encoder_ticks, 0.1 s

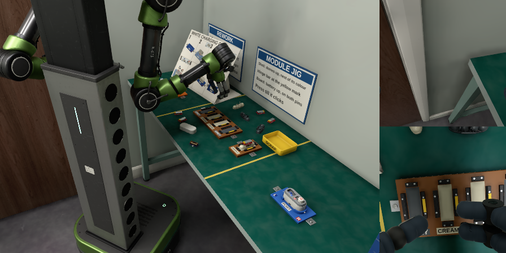R joints 43 -19 136 44 -107 97, 328 -349 922, 14 -9 -99, -60 -80 -1, 27, tips 0 -22 129, 12 21 130, -12 22 130. L joints 1 -59 141 30 -21 81, 304 268 948, 67 47 -57, 58 -82 0, 126, tips 0 75 145, 12 -74 147, -12 -74 147. Torso joints 645. Base. Camera -815 -770 1551, 75 37 -55, 45 -89 1
2540,1837,3590,2546,832,3150,27,0,-22,129,12,21,130,-12,22,130,2059,1381,3652,2386,1804,2973,126,0,75,145,12,-74,147,-12,-74,147,645,0,0,2048

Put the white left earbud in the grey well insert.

2415,1848,3555,2643,847,3092,27,0,-22,129,12,21,130,-12,22,130,2059,1381,3652,2385,1804,2974,126,0,75,145,12,-74,147,-12,-74,147,645,0,0,2048
